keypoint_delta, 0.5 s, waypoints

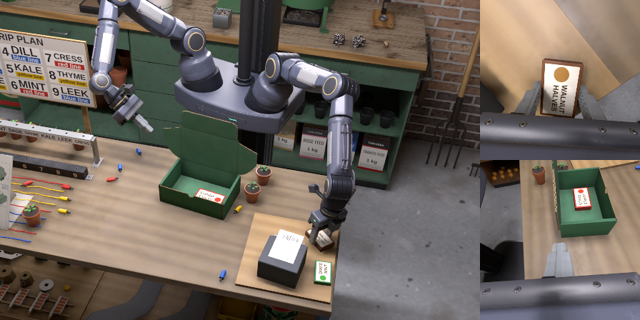R -274 1171 1522, 71 65 -26, -35 0 -94, 0. L 302 1314 1177, -11 99 2, 86 8 50, 54. Base. Camera 2160, 2 65 76, 100 -4 0

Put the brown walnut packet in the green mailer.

R500500500 L487428506490499501515503500 B500500500
